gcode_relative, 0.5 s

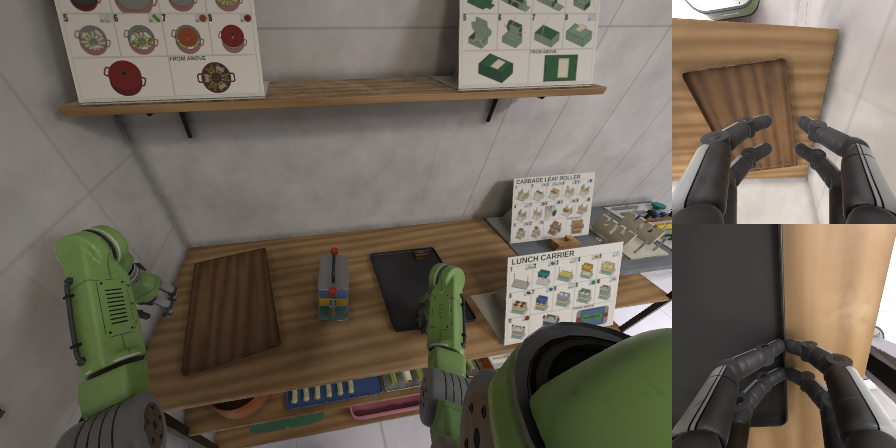R 419 -457 869, -1 1 -100, -98 20 1, 0, tips 19 -5 145, 18 8 146, -18 8 146, -18 -5 146. L 592 289 1110, 17 3 -99, 16 99 6, 27, tips 18 21 147, 18 -21 147, -18 -22 147, -18 22 147. Base. Camera 114 -28 1684, 72 -25 -65, -32 -95 0

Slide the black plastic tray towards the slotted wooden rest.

T1 G91 G1 X57.9 Y-27.8 Z-0.2
T2 G91 G1 X0.0 Y0.0 Z0.0 A0.0 B0.0 C0.0 S27.1
